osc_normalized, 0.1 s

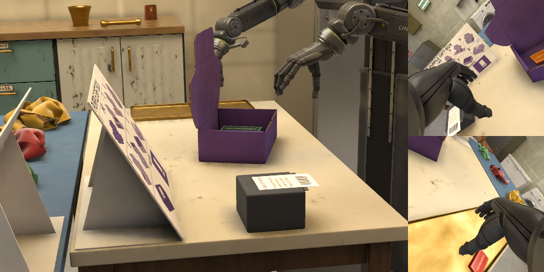R 289 -400 90, 0 1 -100, 98 21 0, 75, tips 13 -4 104, 18 83 105, 3 83 105, -10 84 102, -23 82 89. L 483 281 201, 15 -7 -99, -89 42 -17, 70, tips 12 2 104, 17 -81 105, 3 -81 106, -10 -81 102, -23 -81 89. Base. Camera 1402 1439 497, -49 -83 -26, -86 51 -3

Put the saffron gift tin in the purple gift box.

[-0.004, -0.145, 0.002, -0.003, -0.001, -0.112, -0.84, 0.000, 0.000, 0.000, 0.000, 0.000, 0.000, 0.000, 0.000, 0.000, 0.000, 0.000, 0.000, 0.000, 0.000, 0.000, 0.000, 0.000, 0.000, 0.000, 0.000, 0.000, -0.73, 0.000, 0.000, 0.000, 0.000, 0.000, 0.000, 0.000, 0.000, 0.000, 0.000, 0.000, 0.000, 0.000, 0.000, 0.000, 0.000, 0.000, 0.000]
